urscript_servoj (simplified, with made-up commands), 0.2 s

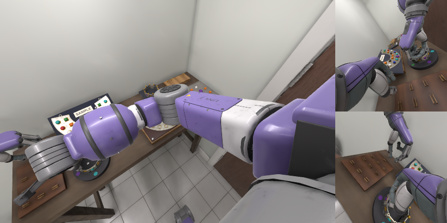R joints 86 5 -88 98 29 -83 72, 431 146 42, -7 -2 -100, 93 35 -7, 0, tips 17 40 105, 20 50 106, 7 43 71, -10 40 63. L joints 83 58 -68 77 121 -56 -72, 538 244 74, 7 -19 -98, -31 93 -20, 16, tips 15 -31 124, 24 -61 125, 6 -62 125, -10 -40 66. Torso joints 432. Base. Head -34 52. Camera 148 -42 508, 51 -34 -79, -56 -83 0
right: servoj([1.4984, 0.0812, -1.5309, 1.7104, 0.5119, -1.4469, 1.2562])
right: rq_move(255)
right: set_thumb([0.017, 0.040, 0.105])
right: set_index([0.020, 0.050, 0.106])
right: set_middle([0.007, 0.043, 0.071])
right: set_ring([-0.010, 0.040, 0.063])
left: servoj([1.4501, 1.0080, -1.1941, 1.3512, 2.1150, -0.9815, -1.2584])
left: rq_move(214)
left: set_thumb([0.015, -0.031, 0.124])
left: set_index([0.024, -0.061, 0.125])
left: set_middle([0.006, -0.062, 0.125])
left: set_ring([-0.010, -0.040, 0.066])
set_torso([0.432])
set_base([0.000, 0.000, 0.0000])
set_head([-0.5900, 0.9033])

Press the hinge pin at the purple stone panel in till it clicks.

right: servoj([1.4905, 0.0812, -1.5386, 1.6993, 0.5050, -1.4372, 1.2554])
right: set_thumb([0.021, 0.063, 0.089])
right: set_index([0.025, 0.030, 0.090])
right: set_middle([0.007, 0.043, 0.069])
right: set_ring([-0.010, 0.040, 0.061])
left: servoj([1.4513, 1.0067, -1.1937, 1.3490, 2.1152, -0.9830, -1.2586])
left: rq_move(213)
left: set_index([0.024, -0.062, 0.126])
